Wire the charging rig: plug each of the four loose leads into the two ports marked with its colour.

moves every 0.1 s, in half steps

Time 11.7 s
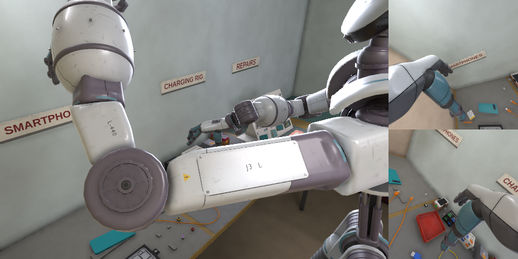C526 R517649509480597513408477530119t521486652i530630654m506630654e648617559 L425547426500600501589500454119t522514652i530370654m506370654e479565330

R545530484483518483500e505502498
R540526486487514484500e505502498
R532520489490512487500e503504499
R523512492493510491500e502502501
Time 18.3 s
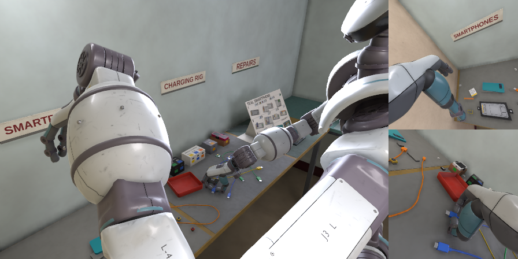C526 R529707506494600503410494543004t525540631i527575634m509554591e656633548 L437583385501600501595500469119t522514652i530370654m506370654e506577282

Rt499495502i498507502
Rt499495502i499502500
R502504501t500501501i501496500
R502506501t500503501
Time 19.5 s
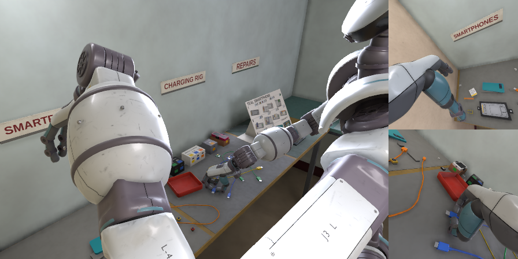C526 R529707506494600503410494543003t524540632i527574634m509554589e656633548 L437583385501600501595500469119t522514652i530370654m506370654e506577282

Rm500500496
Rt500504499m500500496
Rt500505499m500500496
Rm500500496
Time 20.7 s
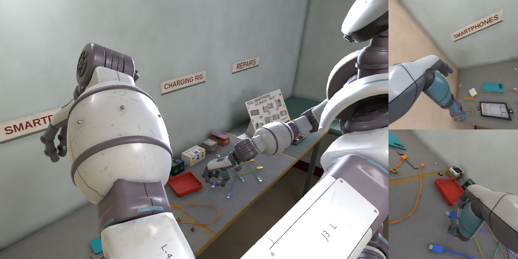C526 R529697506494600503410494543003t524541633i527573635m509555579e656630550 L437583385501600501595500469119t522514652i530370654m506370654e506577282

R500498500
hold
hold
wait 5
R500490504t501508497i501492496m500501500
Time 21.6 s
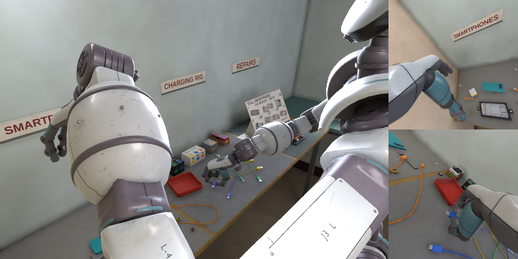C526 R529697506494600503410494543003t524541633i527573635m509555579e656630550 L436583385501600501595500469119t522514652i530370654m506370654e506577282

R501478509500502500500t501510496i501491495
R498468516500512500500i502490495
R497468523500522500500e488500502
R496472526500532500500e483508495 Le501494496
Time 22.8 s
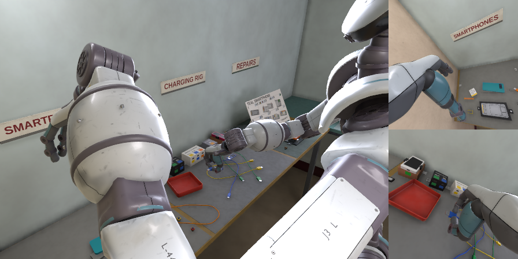C526 R527686522497600504450495586003t524541633i527573635m509556579e647637545 L436583385501600501595500469119t522514652i530370654m506370654e506576282

R492496542500540500500e466522482
R494498543500542500500
R494498543501542498500
R496500543501540498500
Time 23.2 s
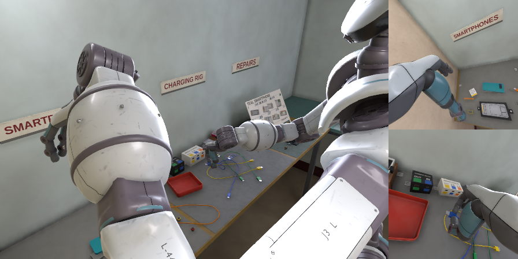C526 R526685531499600505480495598003t524541633i527573635m509556579e640641541 L436583385501600501595500469119t522514652i530370654m506370654e506576282

R494502543501540498500
R494504543503540499500
R494504543503540499500e462512483
R495504535502534501500e468506489
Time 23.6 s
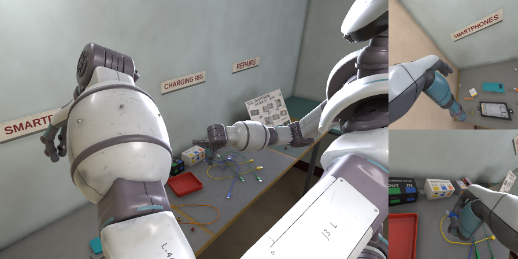C526 R525685540501600505508495600003t524541633i527573635m509556579e634645537 L436583385501600501595500469119t522514652i530370654m506370654e506576282

R492502525500526500500e467466530
R495506517500520500500e465428566
R497502525501522498500e460404579
R499508530498530499500e454404568
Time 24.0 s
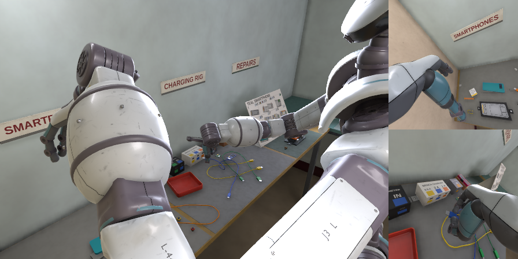C526 R524686545501600506525494597003t524541633i527573635m509556579e626634546 L437583385501600501595500469119t522514652i530370654m506370654e506577282

R497508533498538499500e448412555
R497510533498540499500e448424539
R497512529498540499500e451440526
R496512526498540499500e455452516
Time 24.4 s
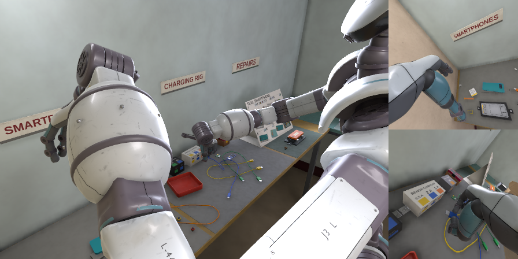C526 R524688550502600505547494588003t524541633i527573635m509556579e616619554 L436583386501600501595500469119t522514652i530370654m506370654e506576282

R497516523498540499500e458468507
R499518519500540500500e463480500
R495520517500536500500e465486497
R487522521498526499500t502510496e465488495
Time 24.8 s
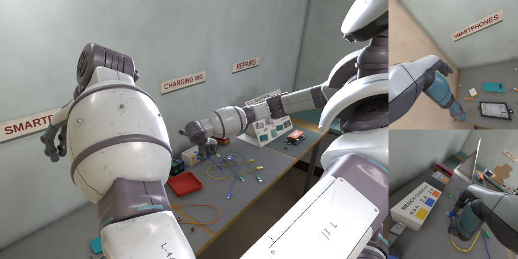C526 R523692555503600505572495570003t524541633i527573635m509556579e609614555 L436583386501600501595500469119t522514652i530370654m506370654e506576282

R480524524498516499500e467494491
R475514524
R480510518
hold
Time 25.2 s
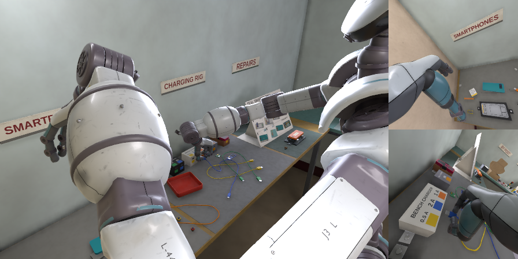C526 R519695559504600503577495564003t524542633i527573635m509556579e603613553 L436583385501600501595500469119t522514652i530370654m506370654e506576282

hold
R500500500
hold
hold
hold
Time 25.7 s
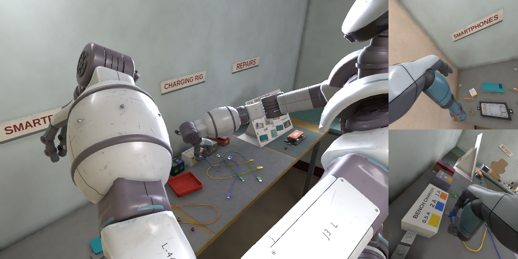C526 R518696560504600504576495564003t525542633i527573635m509556579e603613553 L436583385501600501595500469119t522514652i530370654m506370654e506576282

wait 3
R499500502500498500500
R498502506502496501500
R492502510502496501500
R489502511500496500500
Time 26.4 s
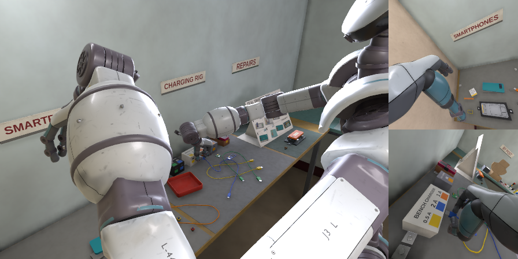C526 R518696561503600504575495566003t525542633i527573635m509556579e603613553 L436583385501600501595500469119t522514652i530370654m506370654e506576282

R489500511
R493500508
R496500505
hold
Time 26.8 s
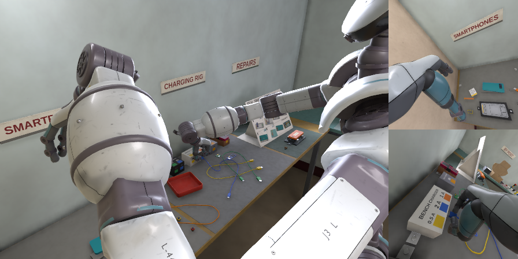C526 R516696562504600504574495567003t524542633i527573635m509556579e602613553 L437583385501600501595500469119t522514652i530370654m506370654e506576282

hold
hold
hold
hold
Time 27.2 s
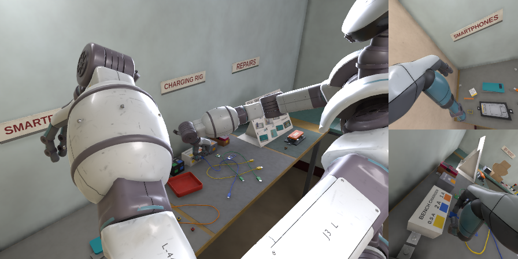C526 R516696562503600504574495567003t524542633i527573635m509556579e602613553 L437583385501600501595500469119t522514652i530370654m506370654e506576282

R502500501
R506500496
R509502493
R509502493
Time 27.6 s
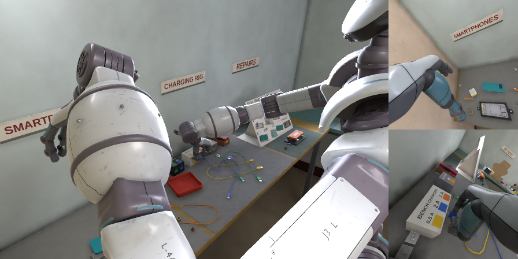C526 R517696562503600504574495567003t525542633i527573635m509556579e603613553 L436583385501600501595500469119t522514652i530370654m506370654e506576282

R506500496
hold
hold
hold
hold
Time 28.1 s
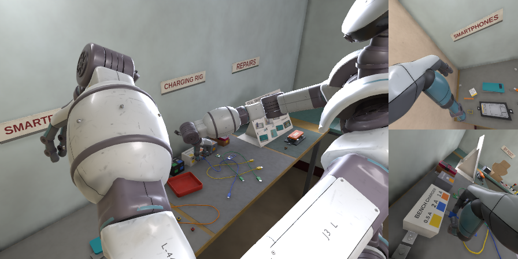C526 R518696561503600504574495567003t525542633i527573635m509556579e603613553 L436583385501600501595500469119t522514652i530370654m506370654e506576282

hold
R498498499501500503500
R498496499505500504500
R495498502505500504500
R493500506
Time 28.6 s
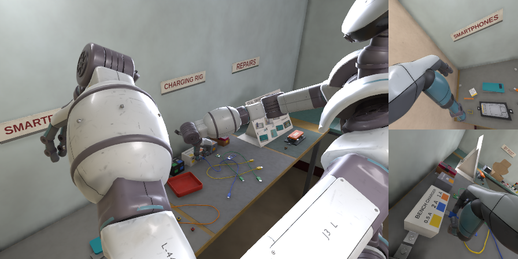C526 R517696561501600506574495567003t525542633i527573635m509556579e604613553 L437583385501600501595500469119t522514652i530370654m506370654e506576282

R490500509
R491498507
R494500504
hold
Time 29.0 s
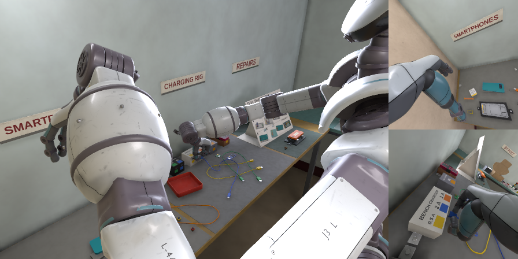C526 R516696563501600506575495566003t525542633i527574635m509556579e602613553 L436583386501600501595500469119t522514652i530370654m506370654e506576282

hold
hold
hold
R499500502
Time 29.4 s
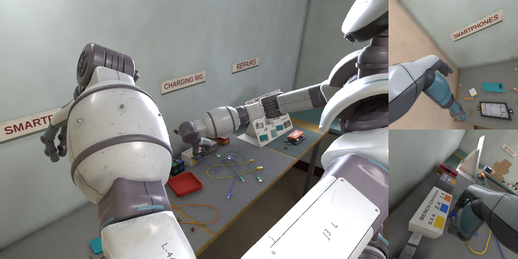C526 R516696563501600506575495566003t525542633i527574635m509556579e602613553 L437583385501600501595500469119t522514652i530370654m506370654e506576282

R497500503
R496500505
R494500504
R493500506
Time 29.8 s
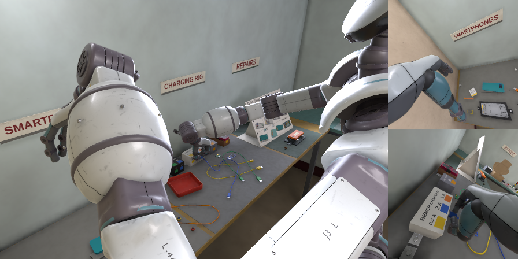C526 R515696563501600506575495567002t524542633i527574636m509556579e602613553 L437583385501600501595500469119t522514652i530370654m506370654e506576282

hold
hold
R497500503
hold
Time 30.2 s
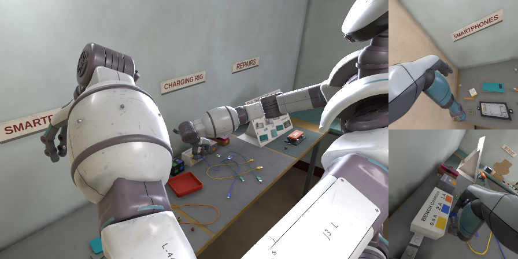C526 R515695564501600506575495566002t524542633i527574636m509556579e602613553 L437583385501600501595500469119t522514652i530370654m506370654e506576282

hold
R496500505
R493500508
R490500509
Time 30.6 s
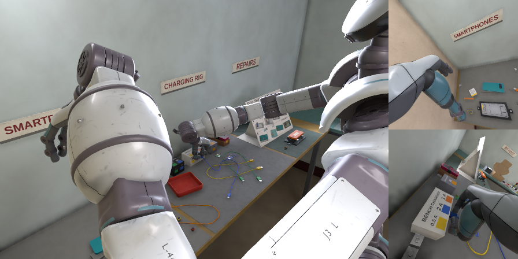C526 R515695564501600506575495566002t523542633i527574636m509556579e602613552 L437583385501600501595500469119t522514652i530370654m506370654e506576282

R488500508
R490502509
hold
R493502506
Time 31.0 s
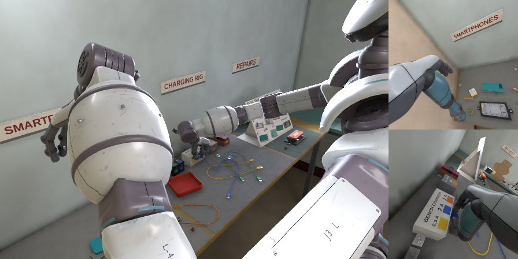C526 R514695564501600507575495566002t522542633i527574636m509556579e601613552 L437583385500600501595500469119t522514652i530370654m506370654e506576282

Rt505510496
hold
R497502503t503505498i501494497
R499502502t499500500i500499500
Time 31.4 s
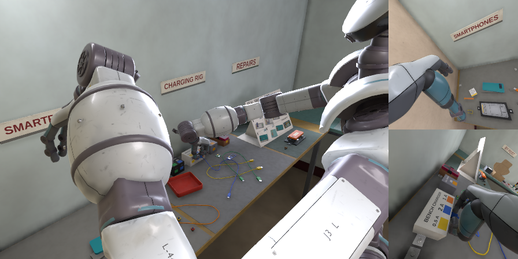C526 R514695564501600507575495566002t523542633i527574636m509556579e601613552 L437583385501600501595500469119t522514652i530370654m506370654e506576282

R500500500500500500500t500499500i500501500
R501500503t500499500
R504498501t500499500i500501500e502492505
R508500497498500499500t500499500i500501500
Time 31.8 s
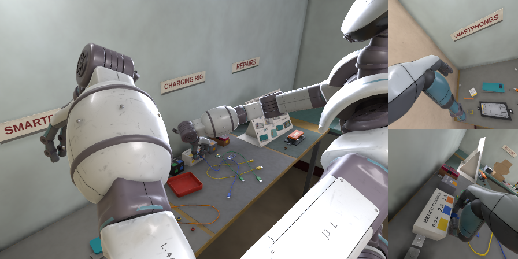C526 R514695565501600507575495566005t522540633i527575636m509556579e601613553 L436583385501600501595500469119t522514652i530370654m506370654e506576282

R513500488496502499500t501496500i500504500
R520502482495502496500
R520502482495502496500
R517500485496502499500t501500500i499501499m500499506
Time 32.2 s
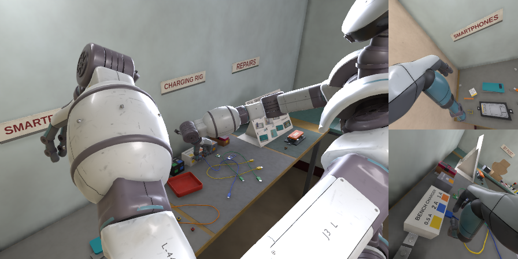C526 R518695561503600504575495566010t523536633i527579636m509556579e603613553 L437583385501600501595500469119t522514652i530370654m506370654e506576282

R511502489498502499500m500500507
R504500495m500500507
Rm500500507
Rm500499506
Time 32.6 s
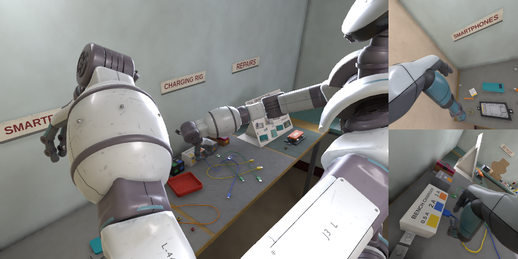C526 R519695560503600504576495565010t524537633i526579635m509555588e604613553 L436583385501600501595500469119t522514652i530370654m506370654e506576282

Rm500499504
Rt500501500i500499500m500499502
R500500500498500499500t500504500i500495500
R499502502m500500501
Rt501503500i501495500
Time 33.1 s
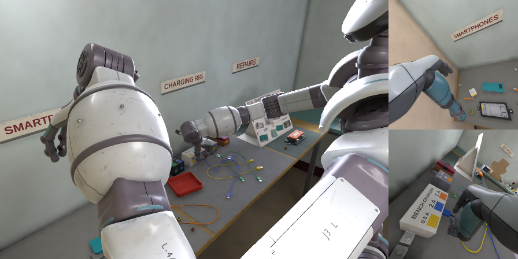C526 R519696560503600503576496565004t524540633i526576635m509554593e604613553 L437583385501600501595500469119t522514652i530370654m506370654e506576282

Rt501502500i501495500
Rt500502500i500495500
Rt500503500i500495500
R499500502t500504500i501495500
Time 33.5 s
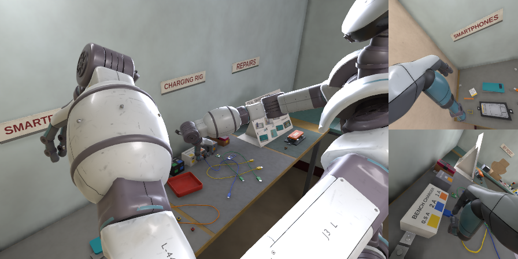C526 R519696561503600503576496565000t524543633i527570635m509554593e604613553 L436583385501600501595500469119t522514652i530370654m506370654e506576282

R496500505t500504500i501495500
R493500508t500504500
R491498507t500504500i500496499
R491498507t500504500i500496499
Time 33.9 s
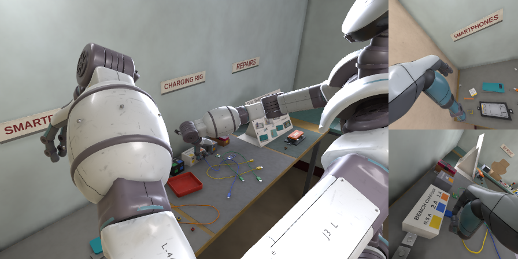C526 R518696561504600503576496565000t523546633i528566636m509554593e603613553 L437583385501600501595500469119t522514652i530370654m506370654e506576282

R491500507t501505500
R493500508t501505499
Rt502506499
Rt502506499
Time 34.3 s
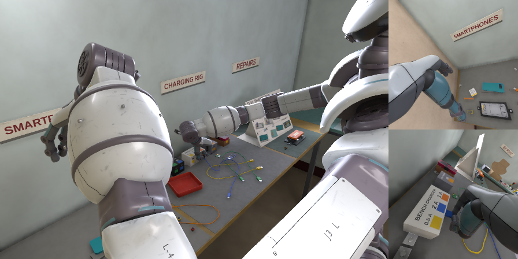C526 R518696562503600503576496565000t523548634i527566637m509554593e603613553 L437583385500600501595500469119t522514652i530370654m506370654e506576282

Rt502506499
Rt502504497i501496497
R496500505t502502497i501497497
R499500502t502498498i500501498
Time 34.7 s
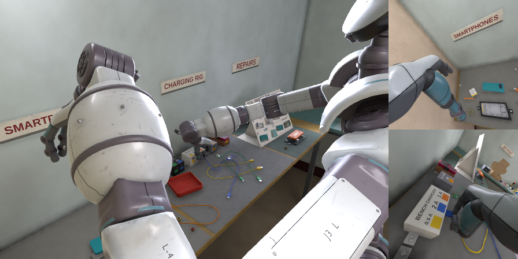C526 R518696562503600503576496565000t523549634i527567637m509554593e603613553 L437583385501600501595500469119t522514652i530370654m506370654e506576282

R499500502t501493500i499507499
R499500502t501492500i499508499
R500500500t501492500i499507499
R503500497i500503500
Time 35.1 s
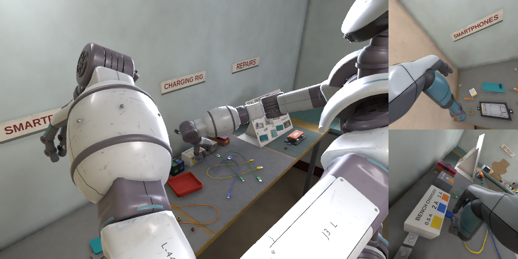C526 R518696562503600503576496565003t523541634i527575635m509554593e603613553 L436583386501600501595500469119t522514652i530370654m506370654e506576282

R505498493
R507498494500502500500t501500500
R504498495t500501500
R503500497
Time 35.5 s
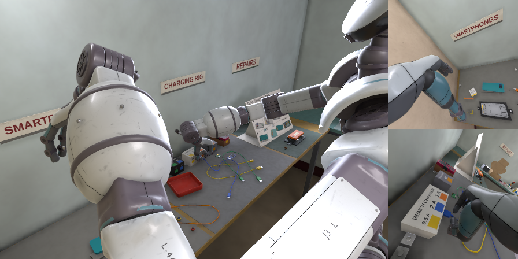C526 R519695561503600503576496565005t524540633i527576635m509554593e604614553 L436583385501600501595500469119t522514652i530370654m506370654e506576282

hold
hold
hold
R500502500503500499500t500503500i500496500
R500502500503498499500t500505500i500495500
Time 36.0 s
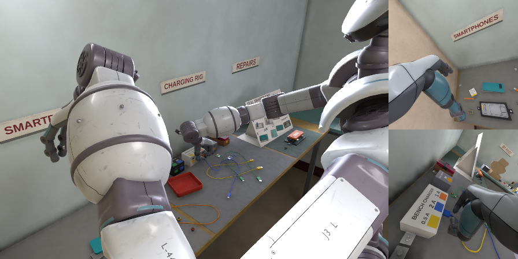C526 R519695561503600503576495564003t524541633i527575635m509554593e604614553 L436583385501600501595500469119t522514652i530370654m506370654e506576282

R500502500i500495500
Rt500504500i501495500
Rt500503500i501495500
Rt500504500i501495500
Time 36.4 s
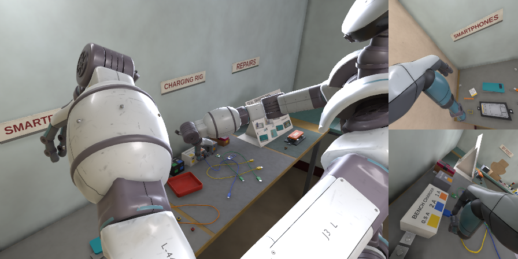C526 R519696561504600504576495565000t524546634i528568636m509554593e604614553 L436583385501600501595500469119t522514652i530370654m506370654e506576282

R497500503t500504500i500495500
R493500506t500505499i500495499
R493500508t500505499
R490500509t501503498i501497498e490492503
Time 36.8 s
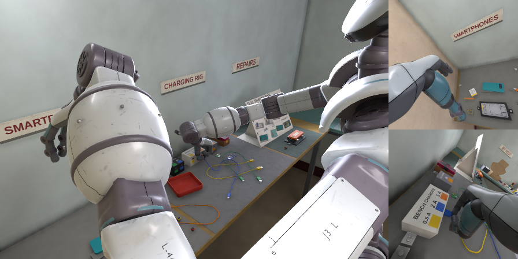C526 R518696561504600504576495565000t523548634i527566637m509554593e603614553 L437583385501600501595500469119t522514652i530370654m506370654e506576282

R489500511t502507496i501493496m500500497
R489500511t503511494i502489493m500499496
R490498509t504512493i503488492m500499496
Rm500500496
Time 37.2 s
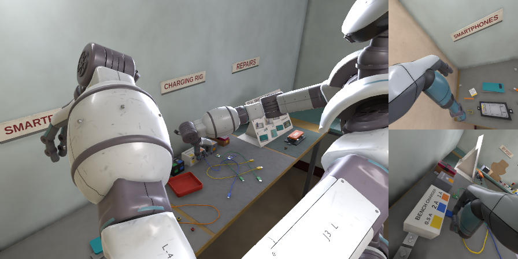C526 R518696562504600504576494565000t522549634i528566636m509553589e602613553 L437583385500600501595500469119t522514652i530370654m506370654e506577282

Rm500500496
Rm500500496
Rm500500496
R495500507t503510494i502490494m500500498
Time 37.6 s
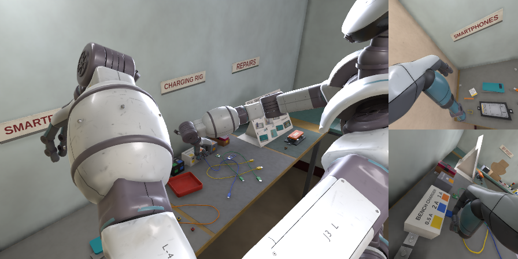C526 R517696562504600504576494565000t522549634i528566636m509554584e602613553 L437583385500600501595500469119t522514652i530370654m506370654e506577282

R499500502t503503497i501498497m500500503
R500500500t502495499i499507499m500501505
Rt502492500i499510500m500500505
R500500500t501492501i498510501m500500503
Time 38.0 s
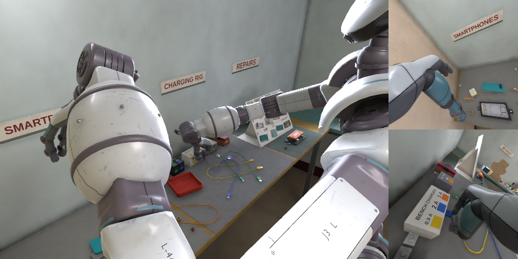C526 R517696562504600504576495565000t524545633i527572635m509554588e602613553 L436583385501600501595500469119t522514652i530370654m506370654e506576282

R503500497498500499500i499505500m500500503
R507498494i500501500m500501504
R507498494t500500499
R507500494499502502500t500501500
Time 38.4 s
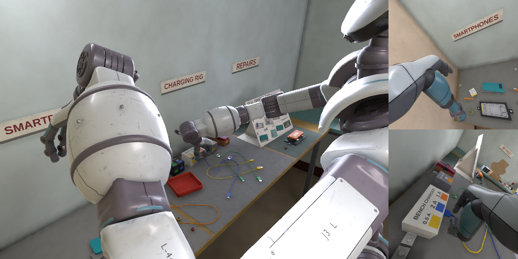C526 R518695561504600503576495565005t524540634i526576635m509554592e603613553 L436583385501600501595500469119t522514652i530370654m506370654e506577282

Rt500501500
hold
hold
R501490496t500496500i500503500
